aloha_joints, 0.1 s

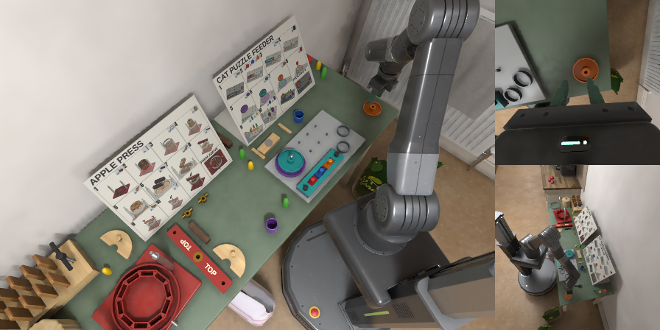R joints 25 49 86 0 45 -41, 497 -276 96, 0 1 -100, 26 -96 -1, 36. Torso joints 434. Base. Camera -38 448 1068, 43 -15 -89, -39 -92 -3
[0.439, 0.863, 1.498, 0.009, 0.783, -0.713, 0.33, 0.434, 0.000, 0.000, 0.000]

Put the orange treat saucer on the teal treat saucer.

[0.470, 0.907, 1.454, 0.002, 0.780, -0.739, 0.33, 0.434, 0.000, 0.000, 0.000]
